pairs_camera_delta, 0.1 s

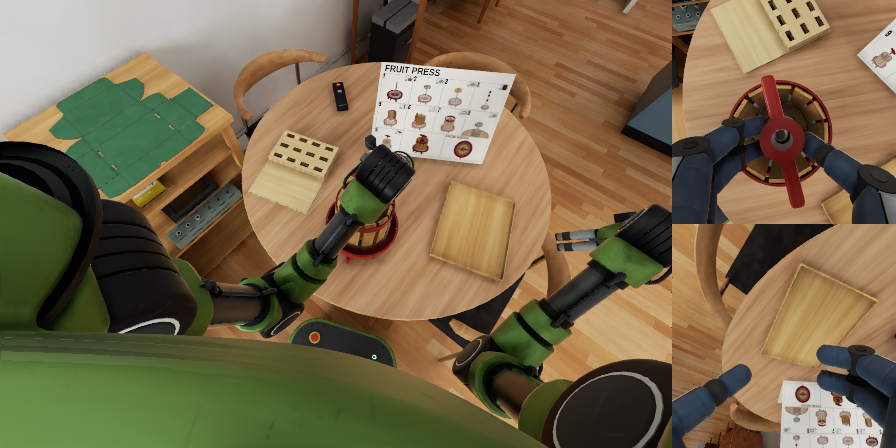R 553 37 668, -4 11 99, -100 9 -5, 52, tips 0 -35 132, 12 34 133, -12 34 133. L 85 -100 710, -24 7 97, 83 -50 24, 25, tips 0 21 144, 12 -23 146, -12 -21 146. Base. Camera 1619, 0 -43 -90

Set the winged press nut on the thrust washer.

R: position x=+0 y=+0 z=+0 grip=+1 thumb thumb_x=+0 thumb_y=+0 thumb_z=+0 index index_x=+0 index_y=+1 index_z=+0 middle middle_x=+0 middle_y=+0 middle_z=+0 | L: position x=-1 y=+1 z=+3 rotation rx=-0.5 ry=+0.4 rz=-0.2 grip=-15 thumb thumb_x=+0 thumb_y=-22 thumb_z=-9 index index_x=+0 index_y=+21 index_z=-7 middle middle_x=+0 middle_y=+17 middle_z=-6 | base forward=+0 left=+0 turn_left=+0.0
